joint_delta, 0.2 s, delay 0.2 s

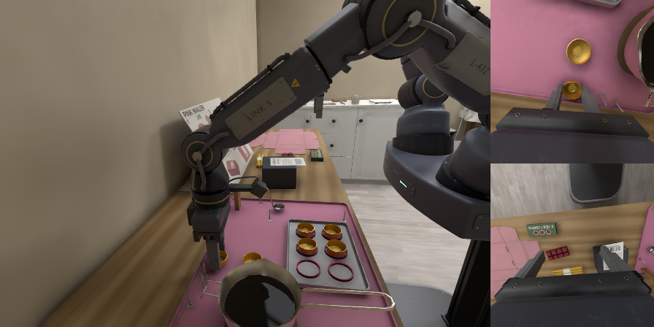R joints -5 10 -1 114 -23 60 16, 379 -234 216, 0 0 -100, 0 100 0, 110. L joints 12 59 -4 62 -20 55 3, 603 331 24, 0 0 -100, -10 99 0, 36. Torso joints 509. Base. Camera 455 705 361, 20 -92 -35, -98 -20 -5

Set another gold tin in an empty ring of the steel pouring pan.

R500500500501500500500500 L494468500525501508502497 B500500500
